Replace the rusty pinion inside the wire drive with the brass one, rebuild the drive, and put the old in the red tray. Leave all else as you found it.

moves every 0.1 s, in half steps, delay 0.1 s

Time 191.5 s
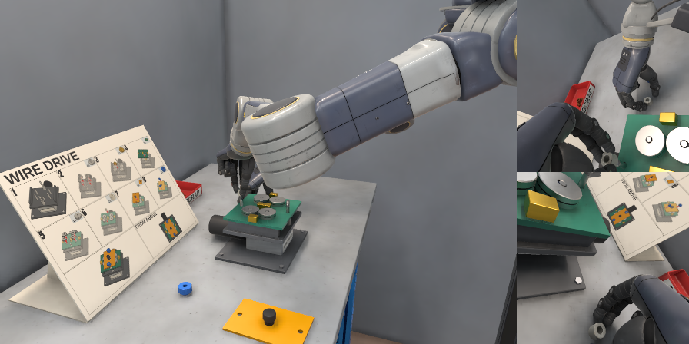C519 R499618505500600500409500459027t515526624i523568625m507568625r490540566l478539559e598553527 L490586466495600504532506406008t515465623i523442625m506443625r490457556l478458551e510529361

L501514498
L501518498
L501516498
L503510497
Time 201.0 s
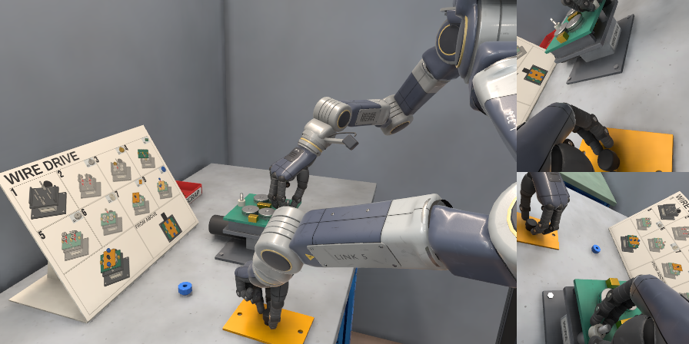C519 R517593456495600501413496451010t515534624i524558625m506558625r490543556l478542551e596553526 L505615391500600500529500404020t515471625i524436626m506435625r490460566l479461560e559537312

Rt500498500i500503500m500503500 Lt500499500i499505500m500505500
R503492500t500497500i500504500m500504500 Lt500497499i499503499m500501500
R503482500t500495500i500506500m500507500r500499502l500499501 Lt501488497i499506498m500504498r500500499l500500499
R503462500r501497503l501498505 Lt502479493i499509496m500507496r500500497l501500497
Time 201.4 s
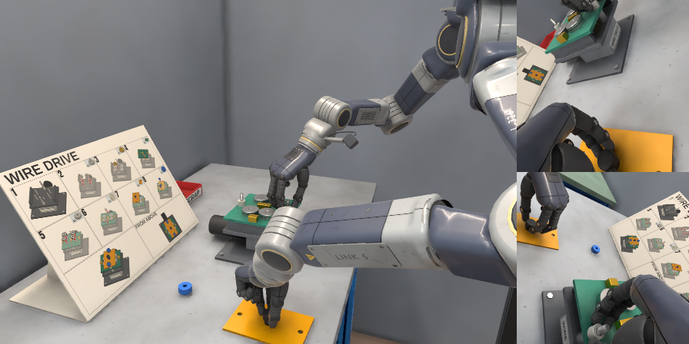C519 R517591456495600501413496451018t515530624i524563625m507563625r490542556l478542551e595553526 L505615391500600500529500404017t515470625i524438626m506437625r490460566l479461559e559537312

R502446504i499503500m500503500r500498506l500499504e480476515 L503498500t503475491i498512496m500510496
R497440523r500499504l501498504e483464525 L503490500r500500497l501500497
R492442548503502497500t500500501r500500503l501499504e493462528 L502476501i498513496m499510496r500500497l501500497
R488464578502504494500r500500502l501499504e512466530 L502444501m499511495r500500497
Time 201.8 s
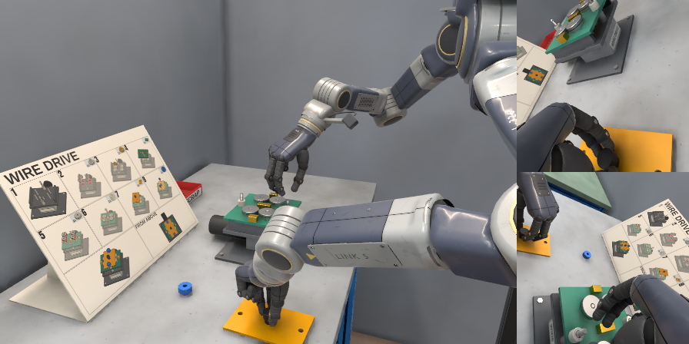C519 R516579461496600502412497452024t515527624i524566625m507566625r490540562l479539557e592546530 L505613391500600500529500404015t515468624i524437626m506437625r490460562l479461556e559535312

R484488598501504493500r500500502l500500502e526470531 L503414503r500500497l500500498
R481498609502504491500r500500502l500500502e527472530 L502398507
R480500610502504491500r500500502e521472525 L502396517m500510496r500499497l500499498
R478502609504504493500 L502402535
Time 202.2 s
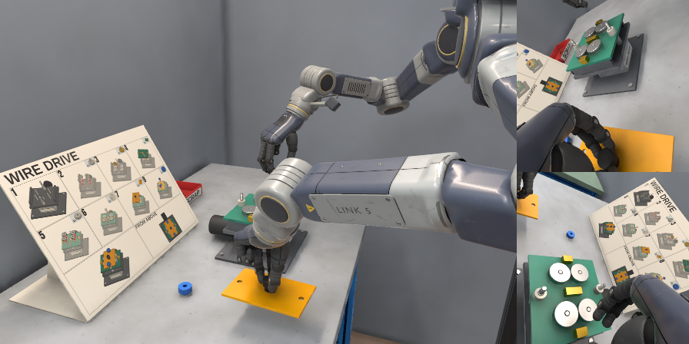C519 R512578484502600503411503455023t515528625i523566625m507566625r490540565l479539560e598540537 L505593393499600500529500404015t515468624i525438626m506438625r490460559l479461553e557525308

R480504607504504493500r500500501 L501412555500498500500e445460507
R481514606502504491500 L501434578r499499499l500499499e424474523
R479528602502504491500 L501456594e409490542
R482550591502504494500 L499476602501498498500e405504557
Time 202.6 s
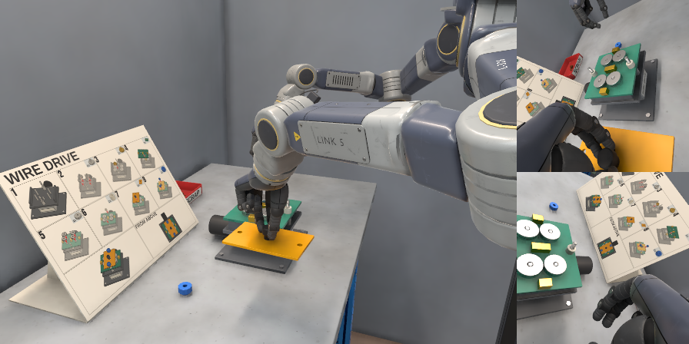C519 R506583510509599504410510458023t515528625i523566625m507566625r490540566l479539560e599536539 L505577412500600499530500404015t515468624i525438626m506438625r490459557l479459552e542520313

R486570574503504497500 L499488605r500499499l500499499e406512571
R493588553503502497500 L501494607502498501500e413518581
R496594533 L501498607502498501500e421518588
R499582514 L499498605e429516594
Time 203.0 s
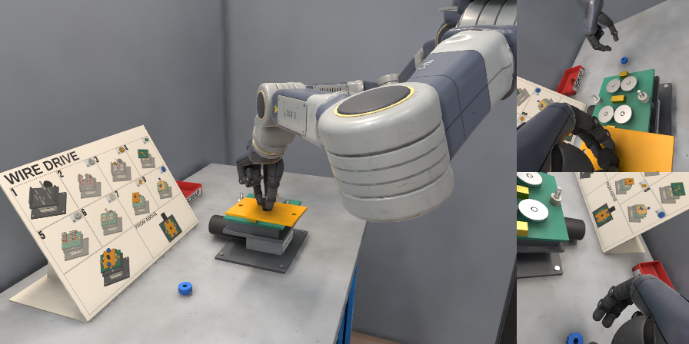C519 R505602521512599505410513459023t515528625i523566625m507566625r490540566l479539560e598541536 L504577436500600500531500405015t515468624i525438626m506438625r490458556l478458551e522523330

R502562504 L499498605502498501500e438514599
R503532500 L501498604e448510602
L501500597502498501500e459506598
R504498498501502498500 L502512571
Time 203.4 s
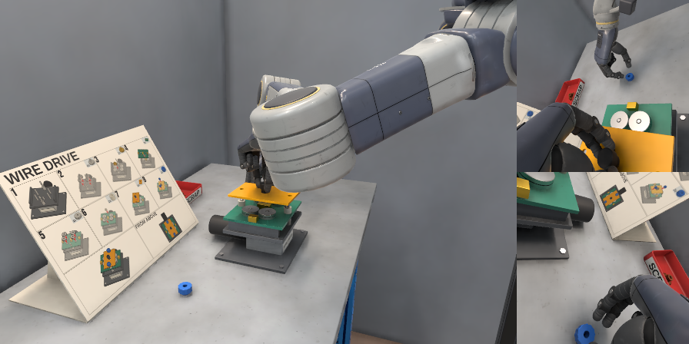C519 R504608521511599505410513459023t515528625i523566625m507566625r490540566l479539560e598544534 L504577456500600500532500405015t515468624i525438626m506438625r490458556l478458551e510525352

L501522540500498500500
R501496496500500500500 L500516513
L501504498502500501500
hold
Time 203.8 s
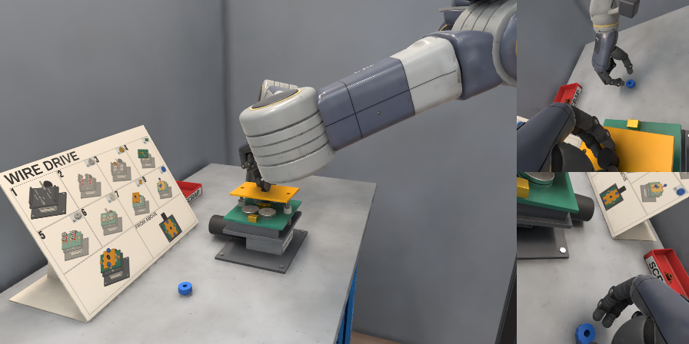C519 R505608521512599505410513459023t515528625i523566625m507566625r490540566l479539560e598544534 L504580461500600500532500405015t515468624i525438626m506438625r490458556l478458551e509527358

hold
hold
hold
hold
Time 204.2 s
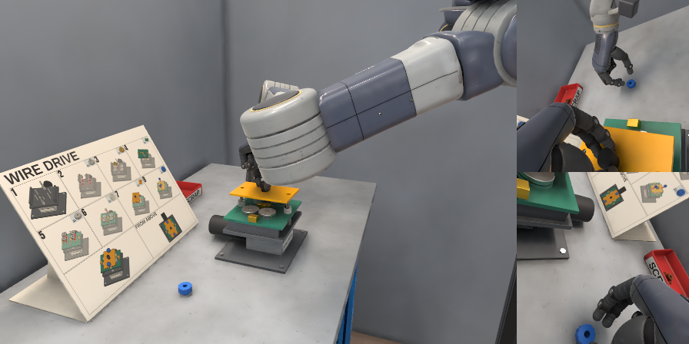C519 R505608521512599505410513459023t515528625i523566625m507566625r490540566l479539560e598544534 L504580461500600500532500405015t515468624i525438626m506438625r490458556l478458551e509527357

L500498497
hold
Li497514495r500499500
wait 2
R503520497t500495500i500505500m500505500 L503500497503494503500
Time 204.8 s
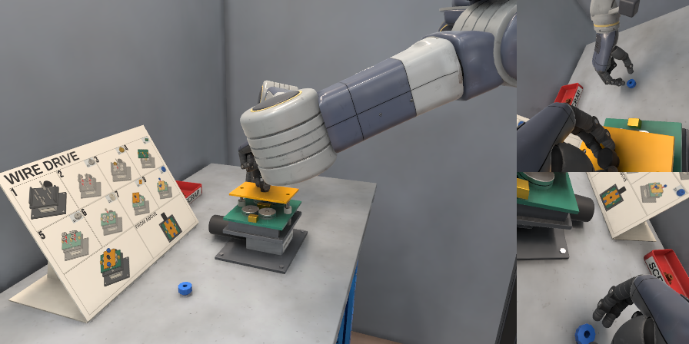C519 R505608521512599505410513459023t515528625i523566625m507566625r490540566l479539560e598544534 L503580461500600500532500405015t515468624i525438626m506438625r490457556l478458551e509527357

R503538497 L502504494506492502500
R503540497 L504506495504494501500
R501530498 L503508497
R501516498 L503510497
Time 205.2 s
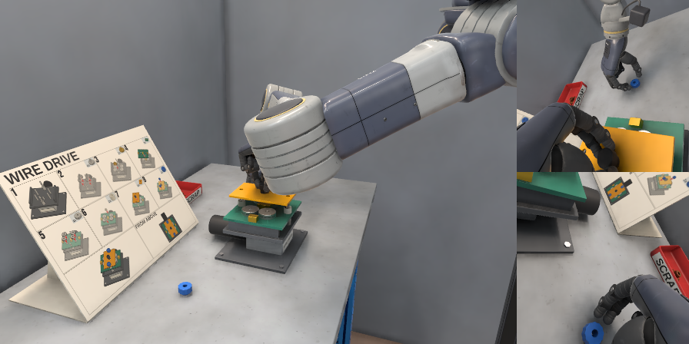C519 R505616521512599505410513459033t515523625i524571625m507571625r490540566l479539560e597547531 L504582461499600503537503407015t515468624i525438626m506438625r490457556l478458551e511530356

L501508498
L501504498
hold
hold
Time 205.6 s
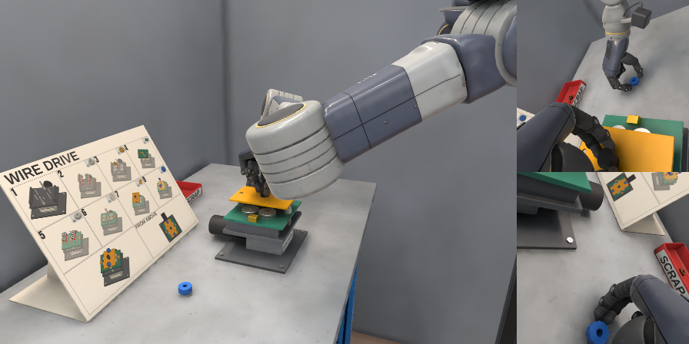C519 R505617521512599505410513459033t515523625i524571625m507571625r490540566l479539560e597547531 L503584460499600502537503407015t515468624i525438626m506438625r490457556l478458551e511531356

hold
L503502500
L503508500
L503516500
L503518497
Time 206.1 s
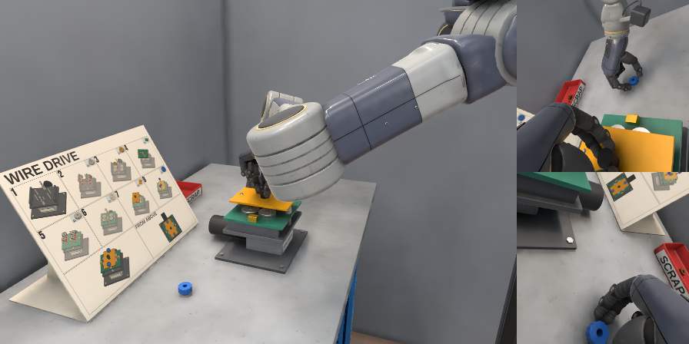C519 R505617521512599505410513459033t515523625i524571625m507571625r490540566l479539560e597547531 L504585461499600503537503407015t515468624i525438626m506438625r490457556l478458551e512532356

L503510497
L503504497500500500500
hold
hold
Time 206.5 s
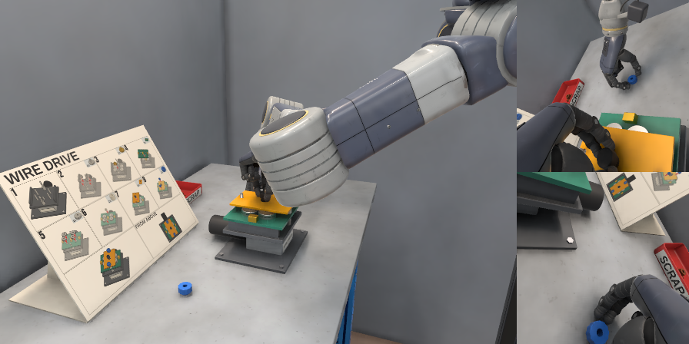C519 R505617521512599505410513459033t515523625i524571625m507571625r490540566l479539560e597547531 L504587461499600503536503407014t515468624i525438626m506438625r490457556l478458551e512533356

L501502496
L499500494
hold
L501498496
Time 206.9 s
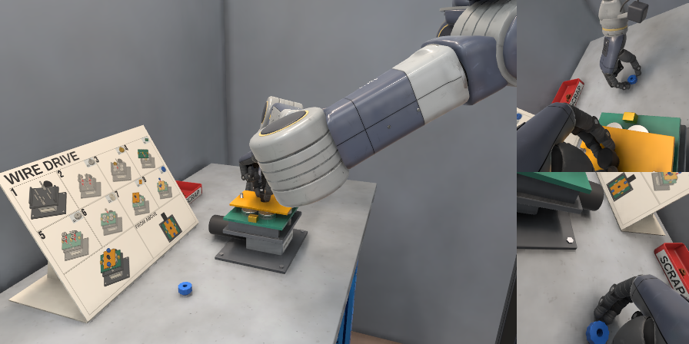C519 R505617521512599505410513459033t515523625i524571625m507571625r490540566l479539560e597548531 L503587460499600503536503407015t515468624i525438626m506438625r490457556l478458551e512533356

hold
L501498496
L503500497
L503502500
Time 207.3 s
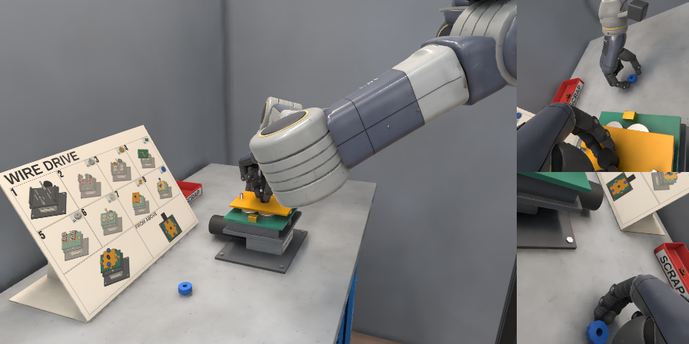C519 R505617521512599505410513459033t515523625i524571625m507571625r490540566l479539560e597547531 L503587460499600503537503407015t515468624i525438626m506438625r490457556l478458551e513533355

Lt504478492i496515494
hold
hold
Rt500507500i500496500m500495500 L501502498t502489497i499508498m500505498
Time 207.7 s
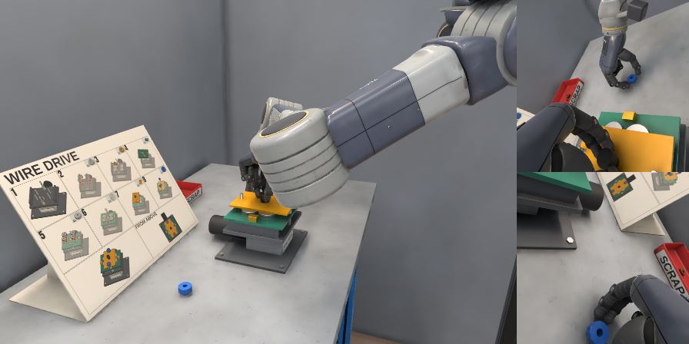C519 R505617521512599505410513459033t515523625i524571625m507571625r490540566l479539560e597547531 L504587460499600503536503407015t515468624i524438625m506438625r490457556l478458551e512533356

Lt501500500i501500500m500501500
Rt500506500i500496500m500495500 Lt500501500i501499500m500498500
Rt500505500i500496500m500495500 Lt500502500i500497500m500497500
Rt500500499m499500500 L503494497t500503500i500496500m500496500
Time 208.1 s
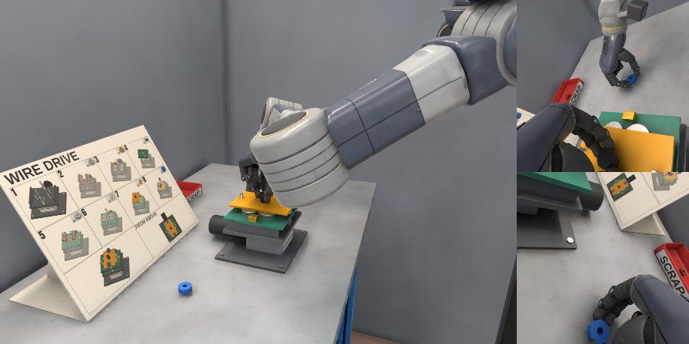C519 R505617521512599505410513459022t515529625i524566625m507566626r490540566l479539560e597547531 L503587460499600503537503407020t515470625i525435626m506435625r490457556l478458551e512533356

Rt500500499i500496500 L501480498t500506500i499495500m500494500r500501502l500501501e493484499
Rt501510497i500498499m500495498l500500499 L501460498t500505500m500496500r500502504l501503503e489474501
Rt502519495i499495498m500491497r500500497l501500497 L499450494m500499500r500501503l501502505e488470498
Rt502515497i499496499m500493498 L480462474498500499500r500501506
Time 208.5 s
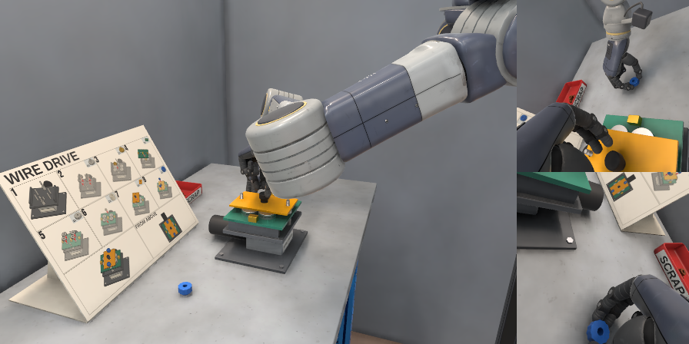C519 R505617521512599505410513459020t515530624i524565625m506566625r490540565l479539559e597547531 L503580460499600503537503407030t515475625i524431626m506431625r490459559l479461554e511528355

R503494497t501515496i499494498m500492497r500500497l501501497 L456480449494498498500i500501500l500500502
R503484497t501516496i499493498m500491497r500500497l501500497 L443492433494498498500r500501505l500500502
R501472498l500500498 L439498427494498498500r500500502
R501444498r500500497l500500498e502478517 L435498424493498496500t500499500r500500502l500500502e514480457
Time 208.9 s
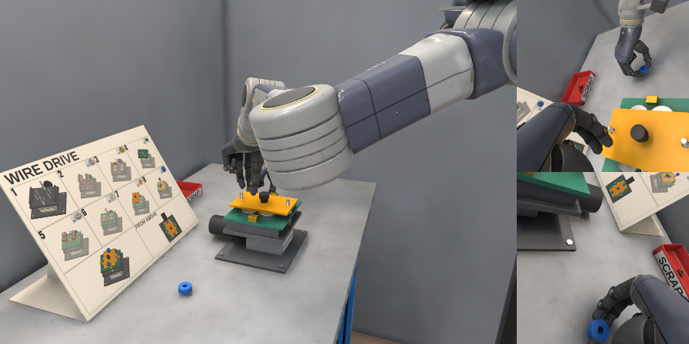C519 R505614521512599505410513459019t515531625i524565625m506566626r490540561l479539555e598547532 L491578447501600499538498407029t515476625i524431626m506431625r490460565l479461557e513524345

R501418498r500501497l500500498e503466525 L435498424493498496500e512480463
R501404496500496500500e497462526 L437502425493498496500l500500502e512486469
R500400487500488500500t501516494m499490496r500501498l500501498e489460522 L439510427493498496500e512496476
R494402472500472500500t501519494i499491498m499489496e475456518 L439524429494498498500e511504483
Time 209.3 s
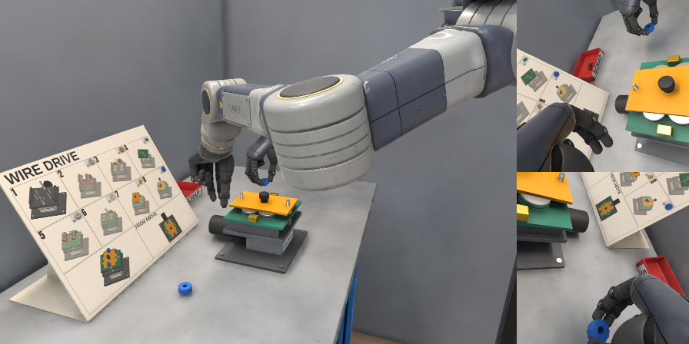C519 R504591519511599507413513453019t516531624i524565625m506566625r490541558l479540552e598539537 L475579428504600493539492408028t515475625i524432626m506431625r490460566l478461559e516521338

R490412456498456499500t501521492i499490497m499488495r500501499e458456510 L443538433494498498500
R485430436498438499500t501521492m500487495l500501499e439462496 L452556442494498498500
R482452421500422500500i498490497r499501499e421468482 L461574453496498499500
R481474415500416500500r499501499l500501499e412474469 L474584469
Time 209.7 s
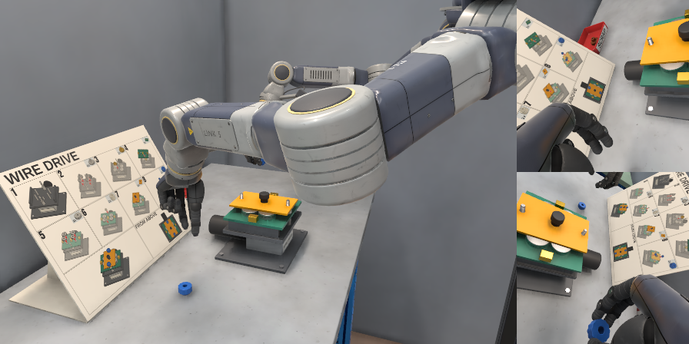C519 R500578504507599511447513416019t515532624i524564625m506566625r490542557l478541551e586530537 L465594416506599489540488409028t515475625i524432626m506431625r490460566l478461559e518526337

R481488415500414500500e409478457 L485586480497500500500
R481496415500414500500e406480444 L495572491
R481498415500414500500e405476433 L500552497
R483498416500414500500e407472421 L501526498
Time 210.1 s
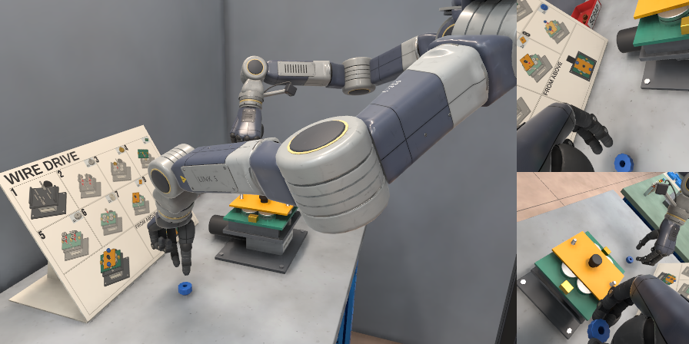C519 R496577488500599513501513401019t515532624i524565625m506566625r490542556l478542551e566525526 L463607415506599488540487409028t515475625i524432626m506431625r490460566l478461559e520533341

R483500416500414500500e411472407
R482500418500414500500e418470392 L503498500
R482502424500420500500e428472382
R489516444500444500500e455486404
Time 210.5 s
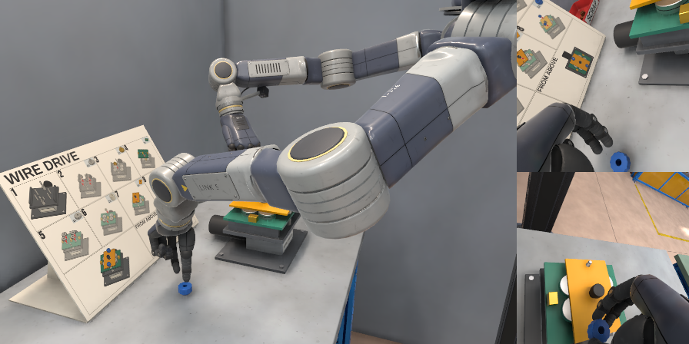C519 R490578468492599510565513425019t515532624i524565625m506566625r490542556l478542551e548519504 L463608414506599488540487409028t515475625i524432626m506431625r490460566l478461559e520534341

R497530469500468500500e478498435
R502524491500486500500
hold
R505500504500500503500
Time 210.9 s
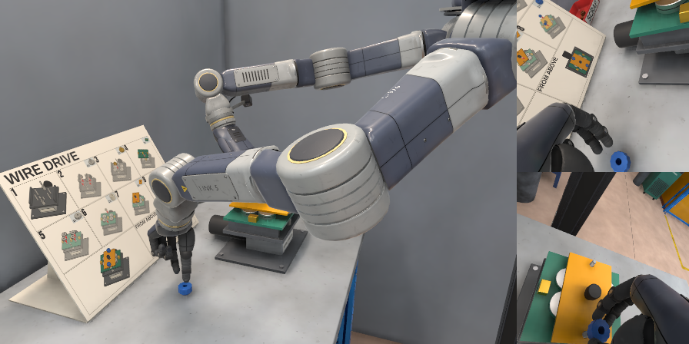C519 R490582466491599509572513431019t515532624i524565625m506566625r490542556l478542551e545519496 L463608415506599488540487409028t515475625i524432626m506431625r490460566l478461559e520534341

hold
R504498501
hold
hold
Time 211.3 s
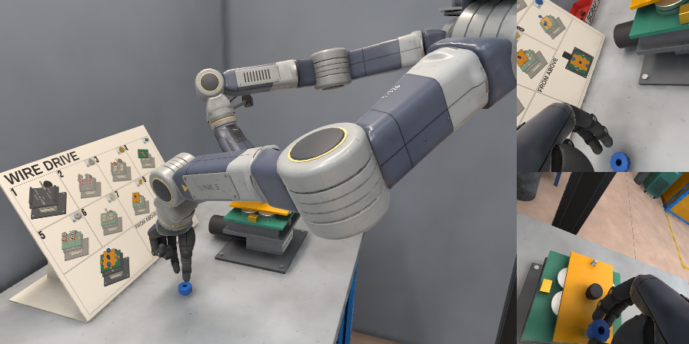C519 R490582466490599509572514431019t515532624i524565625m506566625r490542556l478542551e545519497 L463608414506599488540487409028t515475625i524432626m506431625r490460566l478461559e520534341

hold
R506498502 L505498504
hold
hold
hold
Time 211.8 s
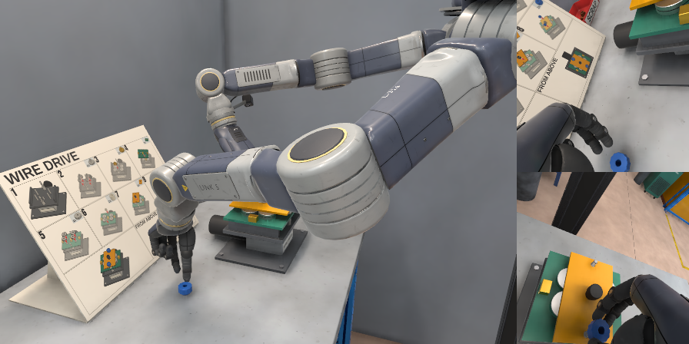C519 R490582466490599509572514431019t515532624i524565625m506566625r490542556l478542551e545519497 L463608415506599488540487409028t515475625i524432626m506431625r490460566l478461559e520534341

R502502504492500494500 L501518498t500502500i500498500m501498500
R499504507488500490500 L501536498
R500506503491500492500 L503540500t500502500m500498500
R504508501t500520493m500486494r500501500 L503530500
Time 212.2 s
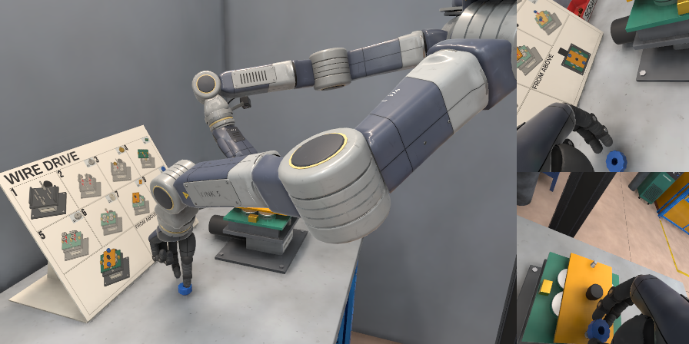C519 R489583466495600504572506431019t515532624i524565625m506566625r490542556l478542551e544519491 L463614414506599488540487409031t515476625i524430626m507430625r490460566l478461559e521537343

R506508502 L504516501
R506508502
L502498501499500502500
hold
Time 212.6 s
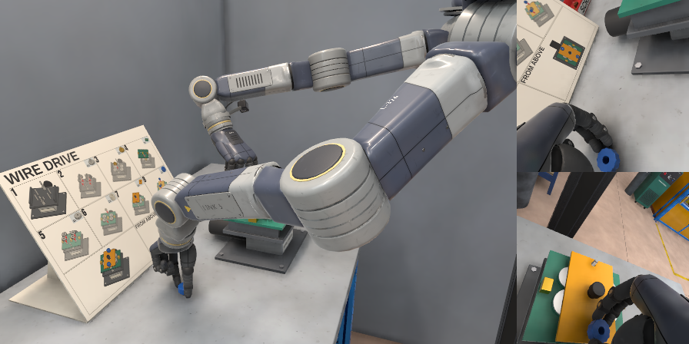C519 R489585466496600503572505431019t515531624i524564625m507566625r490543556l478542551e543519489 L463617414505599488540487409032t515477625i524430626m506429625r490460566l478461559e521539344

hold
hold
R506506502
R506510502
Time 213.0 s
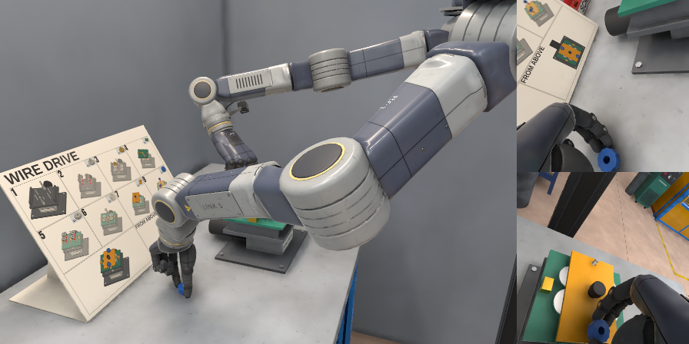C519 R489585466496600503572505431019t515531624i524564625m507566625r490543556l478542551e543520489 L463617414505599488540487409032t515477625i524430626m506429625r490460566l478461559e521539344

R506508499
R504502501500504500500
R504504501500530500500t502521493
R504504501500558503500
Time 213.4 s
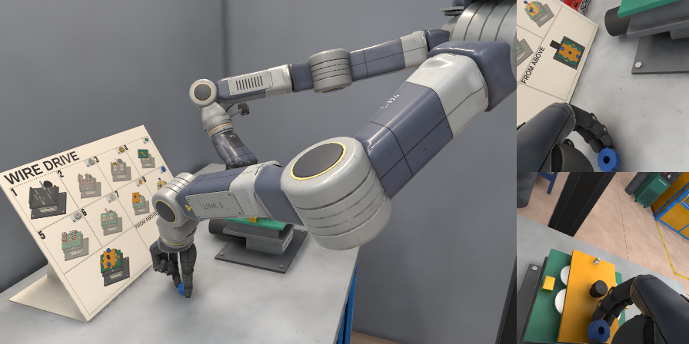C519 R490587466496600504569505428019t515531624i524564625m507566625r490543556l478542551e545521492 L463617414505599488540487409032t515477625i524430626m506429625r490460566l478461559e521539344

R504502501499570502500 L503498503
R504504501499586502500e555538591
R504504501500604500500
R504504501500610500500e575540582
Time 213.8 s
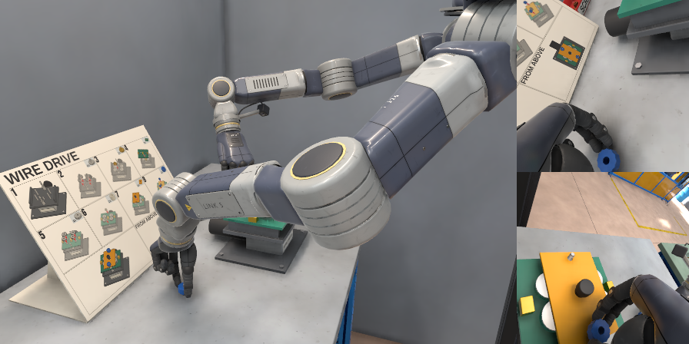C519 R490587467498600506517506402019t515531624i524564625m507566625r490543556l478542551e557530514 L463617414505599488540487409032t515477625i524430626m506429625r490460566l478461559e521538344

R504504501499604502500
R504504501499598502500
R503504500500592500500
R503504500503586497500
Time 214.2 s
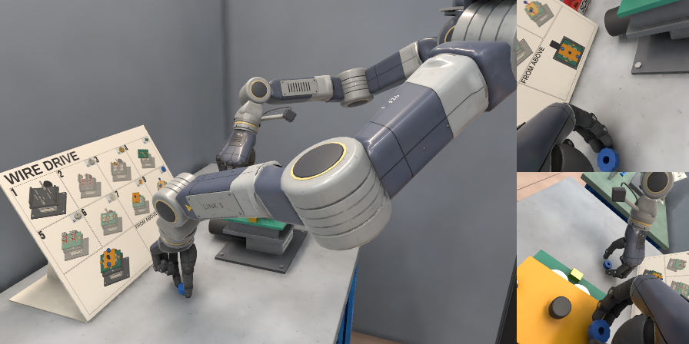C519 R490587466503600506438506422019t515531624i524564625m507565625r490543556l478542551e570535524 L463617414505599488540487409032t515477625i524430626m506429625r490460566l478461559e521539344

R503504500503584497500
R502504501501586496500
R502502501501588496500
R502504501502596494500
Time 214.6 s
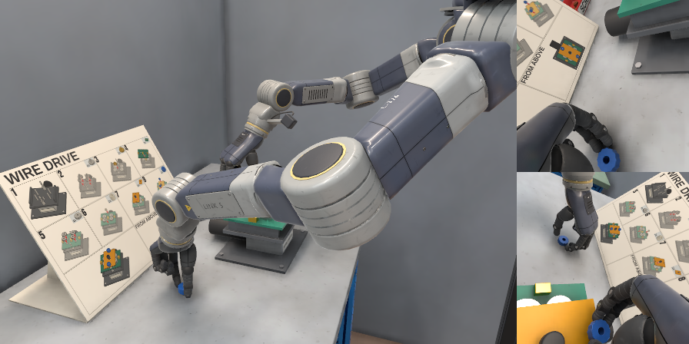C519 R490587466509600503404509475019t514531624i524564625m507565625r490543556l478542551e570537524 L463617414505599488540487409032t515477625i524430626m506429625r490460566l478461559e521539344

R503504503501608493500e465512454
R503502503499614494500t504522493
R503504503498616493500e453508431
R503504503497618495500
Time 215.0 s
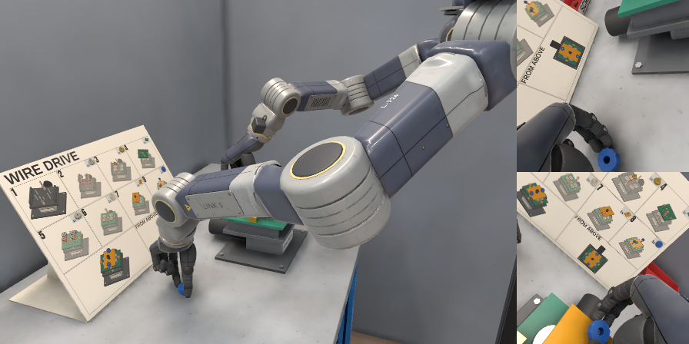C519 R490587466512599492417514554019t515530625i524563625m507565624r490543556l478542551e562539512 L463617414505599488540487409032t515477625i524430626m506429625r490460566l478461559e521538344

R505502504497618495500e455502422
R506502502494618495500
R506502502494618498500e466494428
R507502501493618499500t502524492i499493498m499489496
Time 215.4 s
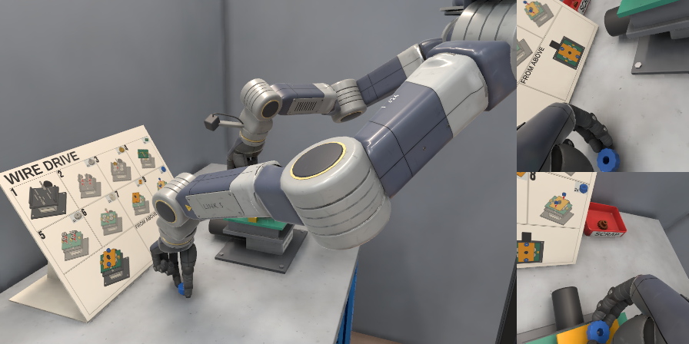C519 R490587466501598481490519598019t516529625i524563624m507564624r490543556l478542551e554539496 L463617414505599488540487409032t515477625i524430626m506429625r490460566l478461559e521538344

R506502499493618499500
R506502499494582501500
R504502498497534500500
hold
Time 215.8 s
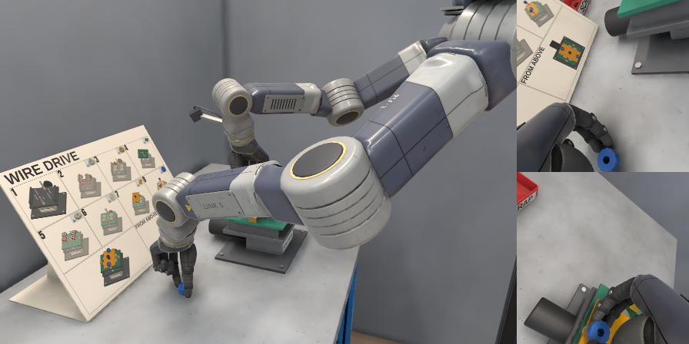C519 R490587466489598481546522586019t516530625i524563624m506564624r490543556l478542551e551538488 L463617414505599488540487409032t515477625i524430626m506429625r490460566l478461559e521538344

hold
Rt501516496i499496499m499493498
R504502498499502502500t500504499i500499500m500498500
Rt500499500i500501500m500501500
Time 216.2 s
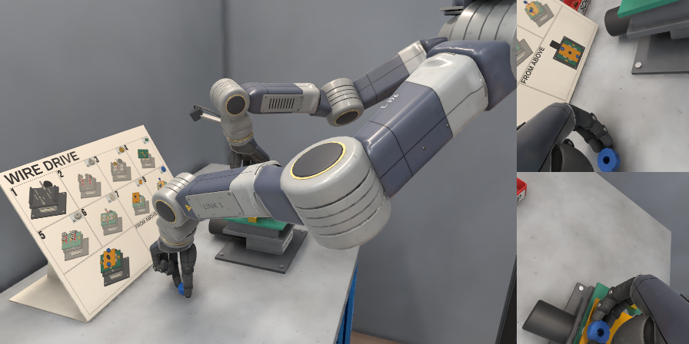C519 R490587466489598481547522585021t516528625i524564625m506565624r490543556l478542551e551538488 L463617414505599488540487409032t515477625i524430626m506429625r490460566l478461559e521538344

R501502498497492500500t500498500i500502500m501502500
R500500500497450500500t500497500i500503500m500503500e506500528
R499498502500406500500
R499496502500386500500i500501500m500501500
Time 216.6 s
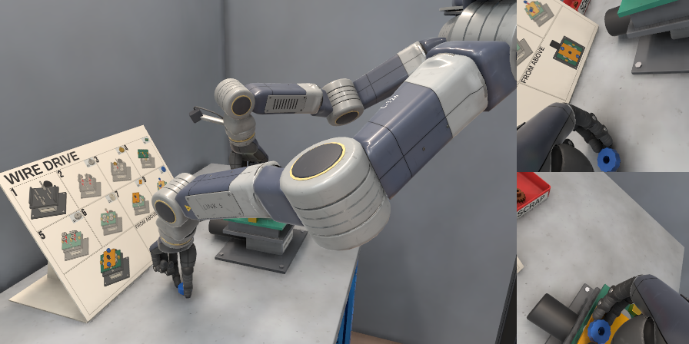C519 R490587466497597478513522597027t516526625i524567625m506568624r490543556l478542551e553539493 L463617414505599488540487409032t515477625i524430626m506429625r490460566l478461559e521538344

R497496500500384500500e525502564
R500498500500384500500i500499500
R500498500500384500500t500498500r500499502l500499501e531496564
R500498497500384500500t500499499i499500500m500499500l500499504
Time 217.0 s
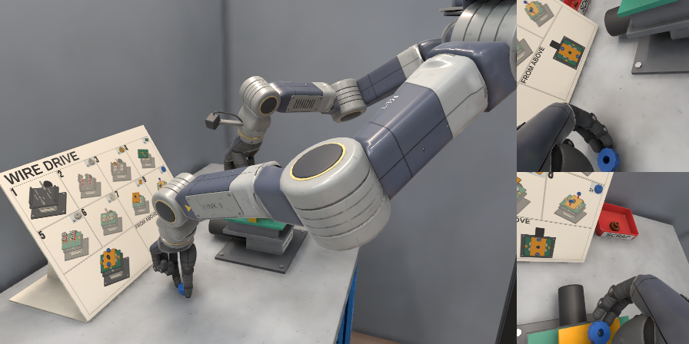C519 R489587466517597486426522563028t516524625i524566625m506568625r490542557l478541552e559539507 L463617414505599488540487409032t515477625i524430626m506429625r490460566l478461559e521538343

R500498497500384500500i500501500r500498506l500499503e529490552
R503498497500386500500t499501500m500500501r500499504l501499505
R503496497499390502500
R503498497497394500500r500500502l500500503e508480528
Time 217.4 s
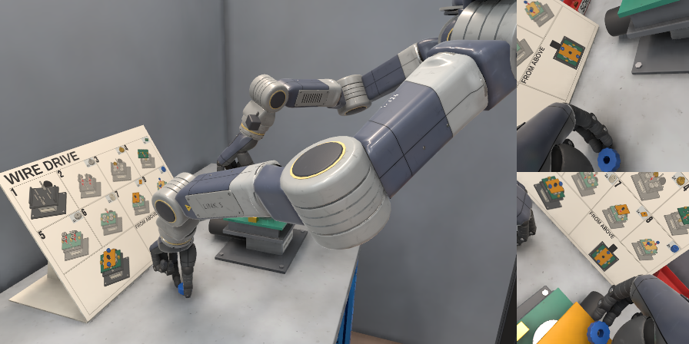C519 R490586466522597502403523495028t515525625i524567625m506568625r490541562l478540557e564538517 L463617414505599488540487409032t515477625i524430626m506429625r490460566l478461559e521538344

R503498500498396499500i500501501r500500502l500500502
R503498500500398500500r500500502e489480504
R504496495499400502500r500500502
R507498498500398500500r500500502l501500501
